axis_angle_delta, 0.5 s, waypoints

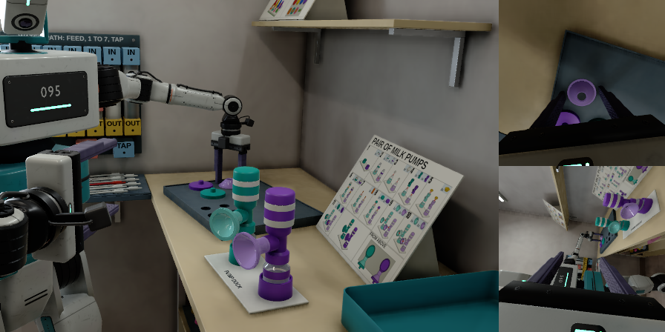R 452 -167 311, -31 95 -1, 0 -1 -100, 90. L 129 731 36, 0 0 -100, 99 -14 0, 83. Base. Camera 999 -733 529, -46 85 -25, 87 49 3

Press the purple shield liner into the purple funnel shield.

right position: 0.0 0.0 0.0
left position: 0.0 0.0 0.4; rotation: -0.28 -0.95 -0.11 0.1; gripper: 6.0
base: 0.0 0.0 0.0
